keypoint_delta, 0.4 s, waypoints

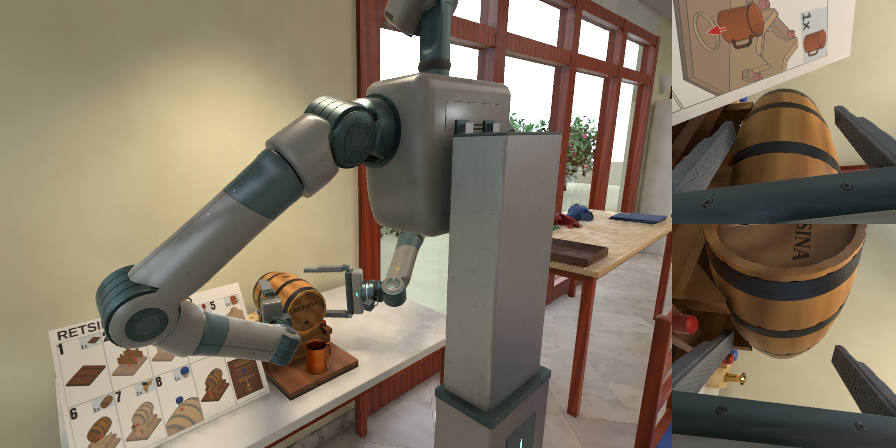R -92 452 1098, -98 6 20, -5 -100 6, 126. L -211 450 995, -31 7 95, -4 -100 6, 126. Base. Camera 636, -1 21 98, 100 3 0

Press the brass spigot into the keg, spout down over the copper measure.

R501499501500499500501499500 L499466438521525511524499498 B500500500
